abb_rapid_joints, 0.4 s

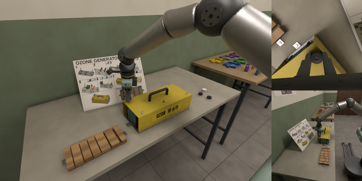R joints -19 53 -4 69 4 58 139, 662 196 118, 0 0 -100, 83 -56 0, 25. Torso joints 574. Base. Camera 129 468 511, 74 -44 -51, -52 -85 -1
MoveAbsJ [-19.5,53.3,-3.7,69.0,3.6,57.8,139.2], vmax, fine, tool0;
g_MoveTo 24.9;
Set_torso [573.8];
Set_base [0.0,0.0,0.0];

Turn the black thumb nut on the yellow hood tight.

MoveAbsJ [-20.2,53.4,-5.0,69.0,4.8,57.8,144.1], vmax, fine, tool0;
g_MoveTo 37.9;
Set_base [0.0,-0.1,0.0];
